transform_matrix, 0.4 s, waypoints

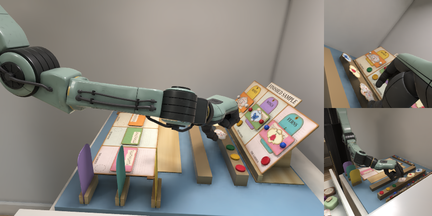R 796 -184 81, 46 23 -86, 77 38 51, 20, tips 20 29 148, 20 84 150, 8 52 90, -13 48 80. Camera 440 -684 378, 30 88 -37, 95 -31 4
matrix: -0.444 0.770 0.457 0.796 0.896 0.382 0.227 -0.184 0.001 0.511 -0.860 0.081; gripper: 0.020; thumb: 0.020 0.029 0.148; index: 0.020 0.084 0.150; middle: 0.008 0.052 0.090; ring: -0.013 0.048 0.080

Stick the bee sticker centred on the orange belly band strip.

matrix: -0.444 0.770 0.458 0.806 0.896 0.382 0.226 -0.178 0.000 0.511 -0.860 0.057; gripper: 0.021; index: 0.020 0.083 0.150
